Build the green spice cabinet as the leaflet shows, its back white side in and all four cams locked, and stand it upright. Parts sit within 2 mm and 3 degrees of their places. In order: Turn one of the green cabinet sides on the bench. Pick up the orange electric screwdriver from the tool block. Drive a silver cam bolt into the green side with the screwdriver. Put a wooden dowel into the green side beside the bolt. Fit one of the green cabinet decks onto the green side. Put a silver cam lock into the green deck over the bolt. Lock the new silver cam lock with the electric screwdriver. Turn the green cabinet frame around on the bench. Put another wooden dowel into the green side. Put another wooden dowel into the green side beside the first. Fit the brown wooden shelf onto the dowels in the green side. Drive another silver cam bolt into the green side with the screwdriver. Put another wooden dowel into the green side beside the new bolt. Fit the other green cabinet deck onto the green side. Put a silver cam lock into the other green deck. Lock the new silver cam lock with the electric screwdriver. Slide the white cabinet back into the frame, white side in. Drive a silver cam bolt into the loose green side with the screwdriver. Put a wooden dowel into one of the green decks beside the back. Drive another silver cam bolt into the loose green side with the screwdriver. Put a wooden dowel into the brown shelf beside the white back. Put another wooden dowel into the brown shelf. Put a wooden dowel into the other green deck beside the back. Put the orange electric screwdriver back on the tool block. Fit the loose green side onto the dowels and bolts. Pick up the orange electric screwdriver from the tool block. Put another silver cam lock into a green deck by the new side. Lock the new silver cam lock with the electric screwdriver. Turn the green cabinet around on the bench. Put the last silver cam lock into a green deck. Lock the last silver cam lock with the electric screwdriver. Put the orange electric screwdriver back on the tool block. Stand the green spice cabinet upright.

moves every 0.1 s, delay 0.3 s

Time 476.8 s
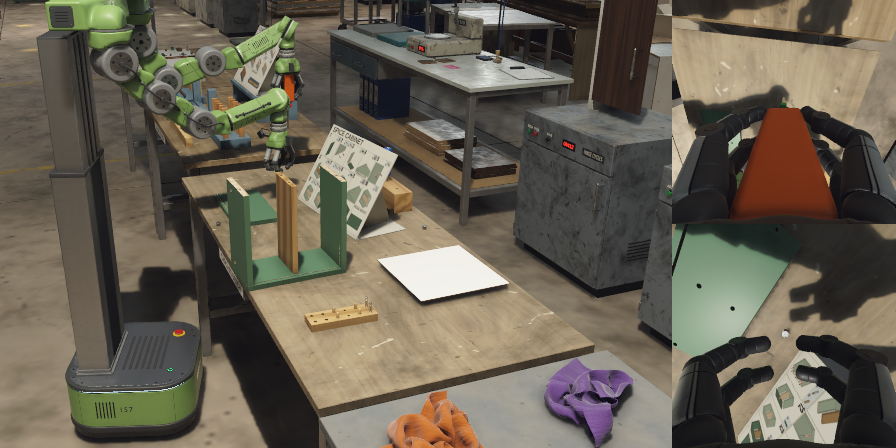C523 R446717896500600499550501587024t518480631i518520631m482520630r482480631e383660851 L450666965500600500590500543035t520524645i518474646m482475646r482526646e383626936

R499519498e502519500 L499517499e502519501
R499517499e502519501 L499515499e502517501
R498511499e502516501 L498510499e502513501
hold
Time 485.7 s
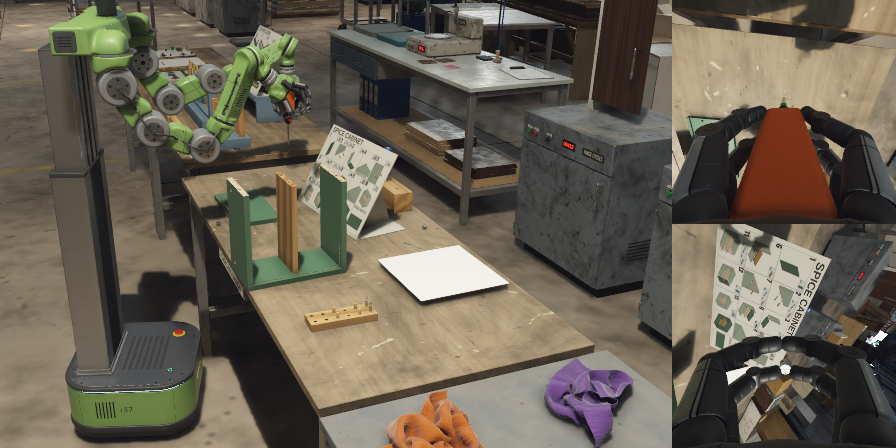C523 R470652866567570525541437566000t518492630i518505630m482513630r482489631e389674835 L450680965500600500590500543035t520524645i518474646m482475646r482526646e383641936

B500498500
B500493500
B500486500
B500478500
B499470500
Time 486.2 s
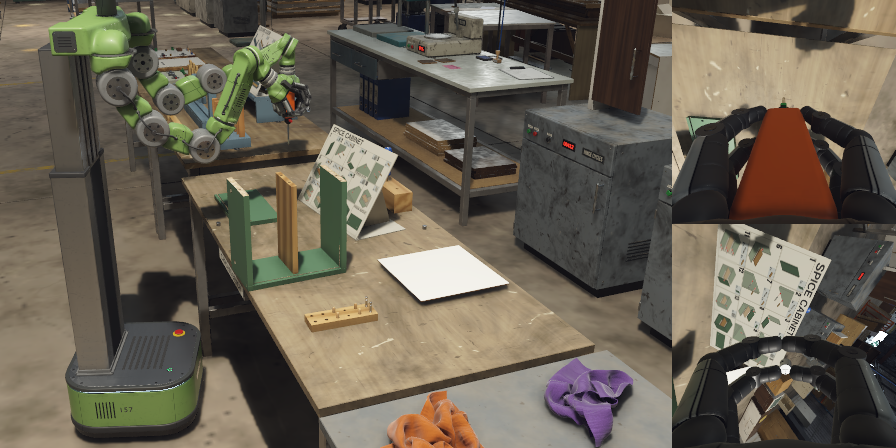C523 R470653866567570525541437566000t518492630i518505630m482513630r482489631e389674835 L450680965500600500590500543035t520524645i518474646m482475646r482526646e383641936

B499464500
B499458500
B499452500
B499446500
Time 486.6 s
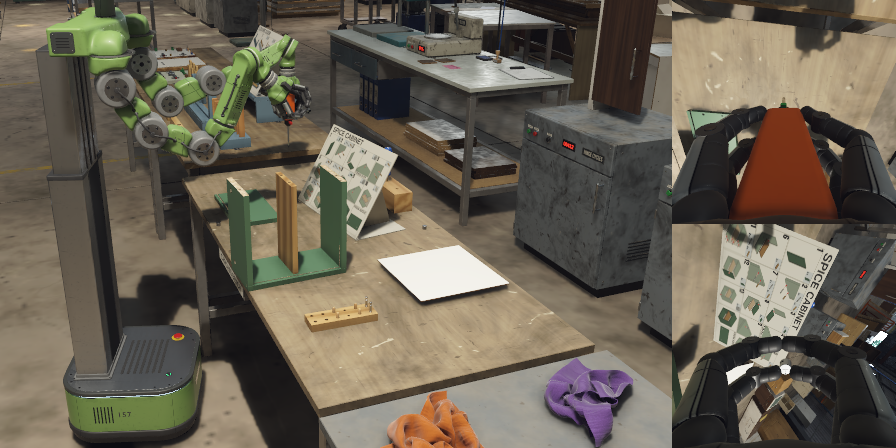C523 R471653857567570525541437566000t518492630i518505630m482513630r482489631e390674825 L451680957500600500590500543035t520524645i518474646m482475646r482526646e383641927

B499442500
B499439500
B499435500
B499432500
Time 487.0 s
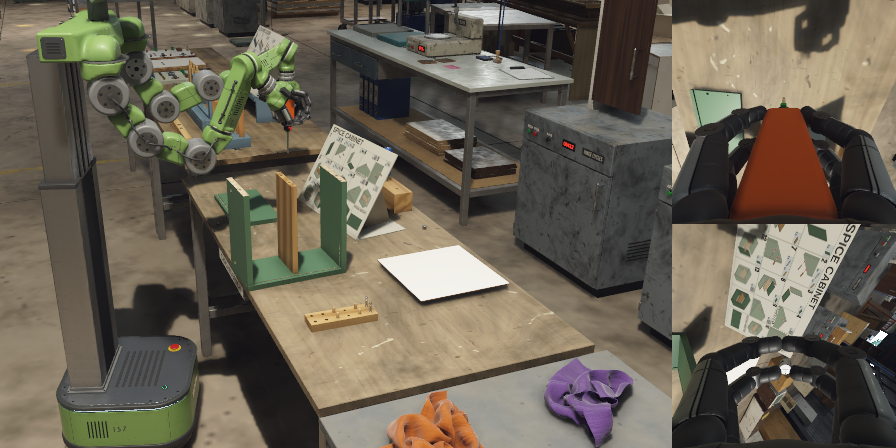C523 R471653836567570525541437566000t518492630i518505630m482513630r482489631e391674805 L452680936500600500590500543035t520524645i518474646m482475646r482526646e384641906

B499431500
B499430500
B499430500
B498431501
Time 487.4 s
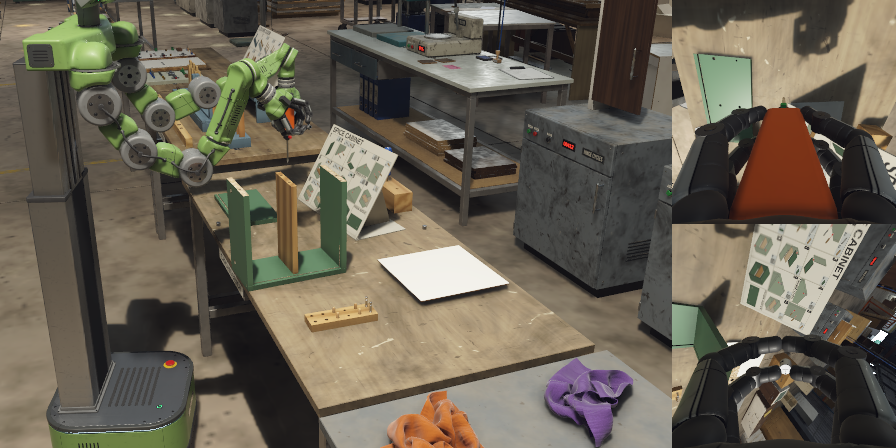C523 R473653807567570525541437566000t518492630i518505630m482513630r482489631e392674776 L453680907500600500590500543035t520524645i518474646m482475646r482526646e385641878

B498434500
B499436500
B499439500
B499443500
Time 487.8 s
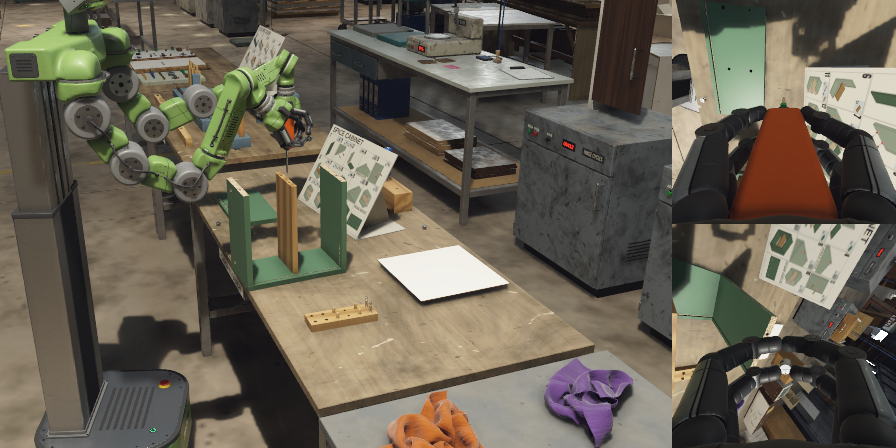C523 R474653776567570525541437566000t518492630i518505630m482513630r482489631e393674746 L454680876500600500590500543035t520524645i518474646m482475646r482526646e387641847

B499448500
B500453500
B499458500
B499465500
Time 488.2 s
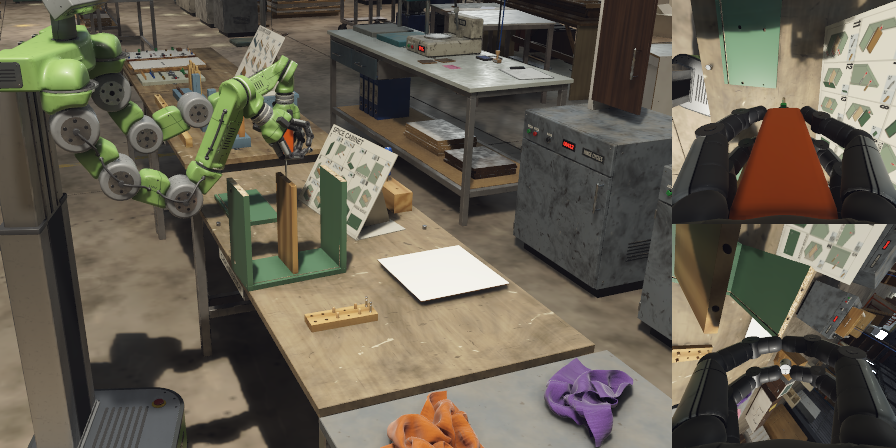C523 R475653749567570525541436566000t518492630i518505630m482513630r482489631e395674719 L455680849500600500590500543035t520524645i518474646m482475646r482526646e388641820

B499472500
B500479500
B500487500
B500494500
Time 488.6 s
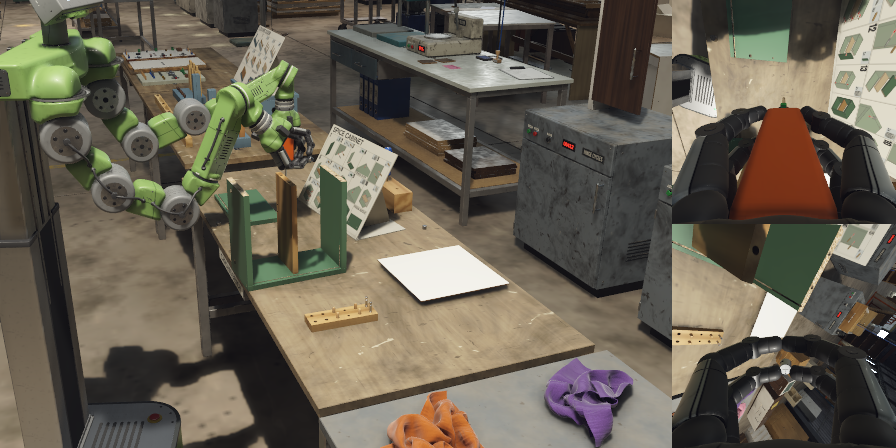C523 R476653730567570526541436565000t518492630i518505630m482513630r482489631e395674700 L456680830500600500590500543035t520524645i518474646m482475646r482526646e389641801

hold
hold
hold
hold
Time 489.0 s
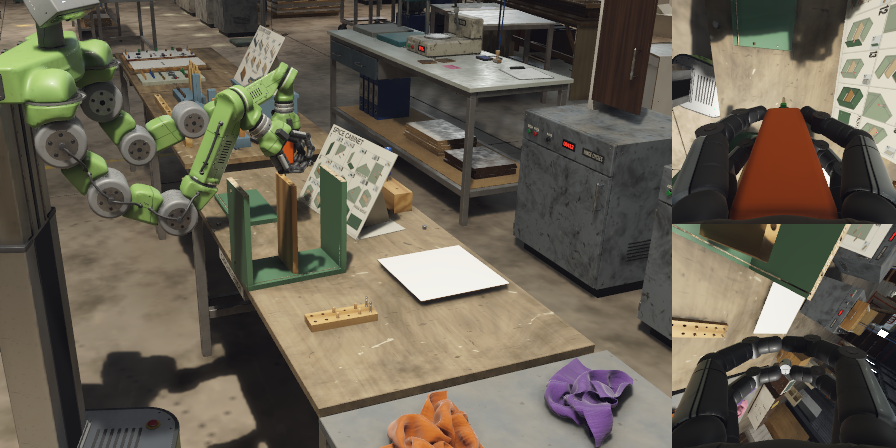C523 R477653723567570526541436565000t518492630i518505630m482513630r482489631e396674693 L457680823500600500590500543035t520524645i518474646m482475646r482526646e389641794

hold
hold
hold
hold
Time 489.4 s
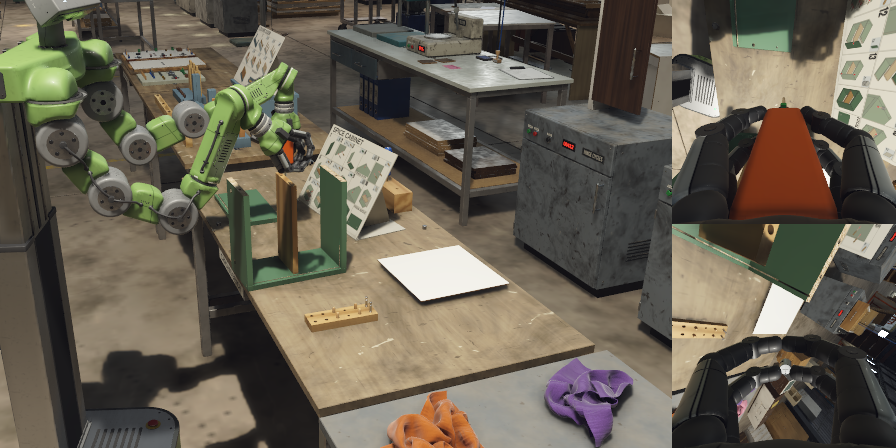C523 R476653725567570525541437566000t518492630i518505630m482513630r482489631e396674694 L457680824500600500590500543035t520524645i518474646m482475646r482526646e389641795

hold
hold
hold
hold
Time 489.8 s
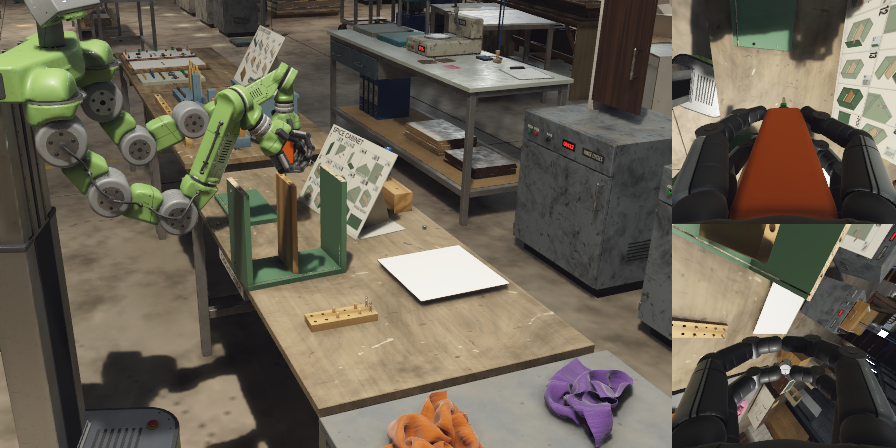C523 R477653724567570525541437566000t518492630i518505630m482513630r482489631e396674693 L457680824500600500590500543035t520524645i518474646m482475646r482526646e389641795

R491491495
R481482492
R470476489496499499500
R462475486491497499500
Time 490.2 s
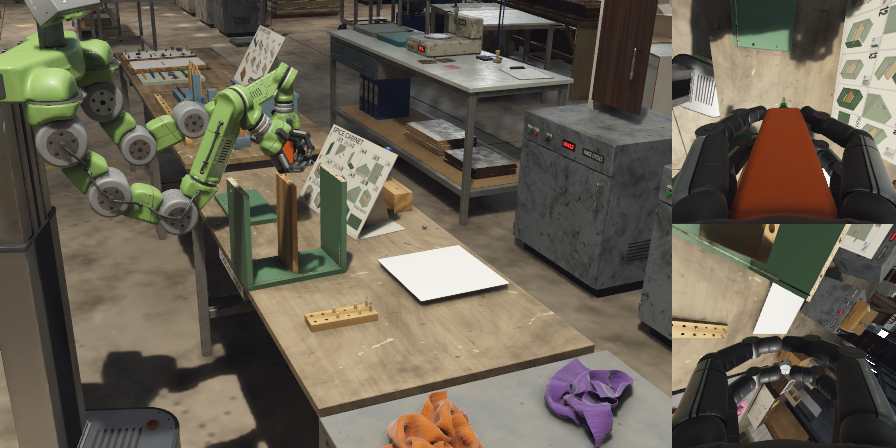C523 R476652724567570525541437566000t518492630i518505630m482513630r482489631e396674693 L457680824500600500590500543035t520524645i518474646m482475646r482526646e389641795

R463490488483494497500
R468508491476491496500
R472518493471489496500
R474520494470489496500
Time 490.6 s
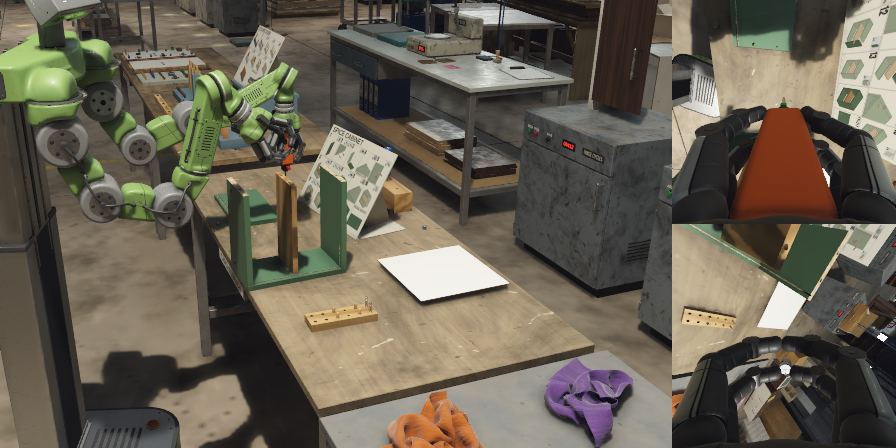C523 R463643719568570521537442572000t518492630i518505630m482513630r482489631e393670694 L457680824500600500590500543035t520524645i518474646m482475646r482526646e389641795

R474520494470489496500
R474519494471488496500
R475517495472488497500
R476517496473488497500
